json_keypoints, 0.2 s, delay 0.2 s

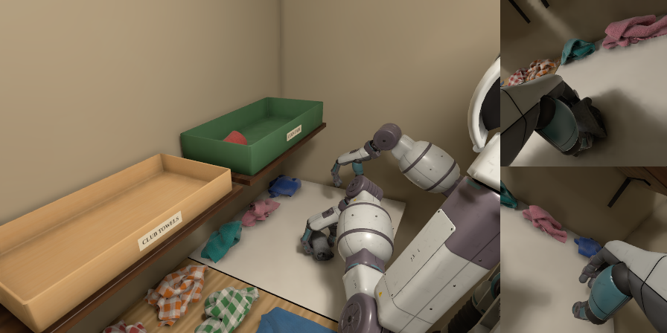R 500 -297 907, 5 0 -100, 100 0 5, 40, tips 21 28 153, 30 88 155, 6 88 155. L 461 -3 805, 2 1 -100, -79 -61 -2, 29, tips 21 -36 153, 30 -84 154, 6 -86 154. Base. Camera 81 824 1518, 57 -71 -41, -79 -61 -5
{"right": {"points": [493.1, -297.6, 1026.9, 469.9, -297.0, 905.4, 529.5, -297.1, 908.7], "thumb": [21.3, 28.2, 153.4], "index": [30.1, 88.3, 154.7], "middle": [5.7, 88.5, 154.6]}, "left": {"points": [458.5, -4.4, 924.8, 442.1, -18.1, 804.3, 480.4, 11.7, 805.4], "thumb": [21.3, -35.7, 152.7], "index": [29.7, -83.8, 154.3], "middle": [6.4, -85.5, 154.3]}, "base": [0.0, 0.0, 0.000]}

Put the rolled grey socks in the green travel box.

{"right": {"points": [493.2, -297.6, 1026.9, 469.8, -297.0, 905.4, 529.8, -297.1, 908.7], "thumb": [21.5, 28.6, 153.4], "index": [30.1, 88.4, 154.7]}, "left": {"points": [458.4, -5.7, 943.9, 449.4, -12.8, 823.4, 474.3, 5.0, 824.4], "thumb": [22.3, -39.7, 151.7], "index": [29.7, -79.8, 153.3], "middle": [6.4, -82.5, 153.2]}}
